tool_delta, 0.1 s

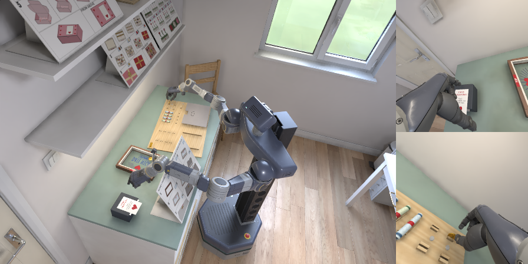R -107 1359 1724, -24 97 3, -96 -24 14, 5, tips 15 32 125, 16 61 126, 6 44 74, -10 40 66, -21 39 60. L -206 1220 809, -4 99 13, 98 2 17, 64, tips 15 7 125, 15 -101 125, 6 -44 74, -9 -40 66, -21 -40 60. Base. Camera 1422, 7 70 71, 100 -9 0

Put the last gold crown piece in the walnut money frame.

R501498513500500498499t500500500m500500500r500499499l500500499 L500500500500500500499t501500500i500500500m500500500l500500500 B500500500
